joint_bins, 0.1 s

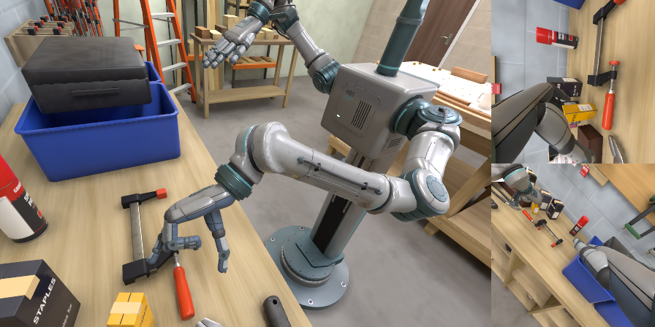R joints 152 51 62 108 -47 -87 67, 497 -143 271, 0 0 -100, 98 19 0, 26, tips 55 104 75, 27 140 93, 4 151 96, -17 142 92, -40 120 81. L joints 77 32 125 66 12 80 143, 770 266 110, 31 56 -77, -88 47 -2, 65, tips 15 10 122, 16 -103 119, 7 -37 87, -9 -31 78, -19 -32 70. Torso joints 787. Camera 802 468 470, -40 -68 -61, -89 44 9

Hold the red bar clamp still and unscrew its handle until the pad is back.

128 128 128 128 128 128 128 73 128 128 128 128 128 128 128 128 128 128 128 128 128 128 128 127 127 128 127 127 129 132 179 128 128 128 128 128 128 128 128 128 128 128 128 128 128 128 128
